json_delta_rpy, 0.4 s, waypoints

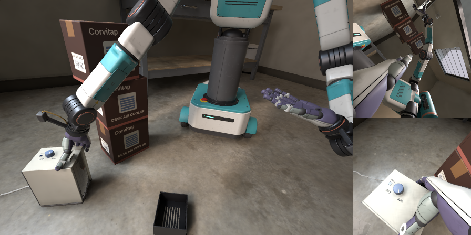R 593 -492 145, 53 -12 -84, -77 -49 -41, 93, tips 15 -29 110, 21 123 107, 4 124 110, -13 125 107, -30 118 84. L 420 187 456, 4 -35 93, 33 89 32, 27, tips 56 -104 74, 27 -141 92, 5 -150 97, -17 -142 92, -40 -121 80. Camera 919 -44 575, -85 -19 -49, -24 97 5

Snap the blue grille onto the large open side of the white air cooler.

{"right": {"position": {"x": 3.0, "y": -2.2, "z": 0.1}, "thumb": {"thumb_x": -0.4, "thumb_y": -0.1, "thumb_z": -0.3}, "index": {"index_x": -0.1, "index_y": 0.2, "index_z": -0.1}, "middle": {"middle_x": 0.1, "middle_y": -0.6, "middle_z": 0.2}, "ring": {"ring_x": 0.0, "ring_y": 0.0, "ring_z": 0.1}, "little": {"little_x": 0.4, "little_y": -0.2, "little_z": 0.6}}, "left": {"position": {"x": -0.1, "y": 0.0, "z": -0.1}, "thumb": {"thumb_x": -0.4, "thumb_y": -0.1, "thumb_z": 0.1}, "index": {"index_x": -0.1, "index_y": 0.0, "index_z": 0.0}, "middle": {"middle_x": -0.2, "middle_y": 0.6, "middle_z": 0.6}, "ring": {"ring_x": 0.1, "ring_y": 0.0, "ring_z": 0.1}, "little": {"little_x": 0.0, "little_y": 0.5, "little_z": -0.3}}}
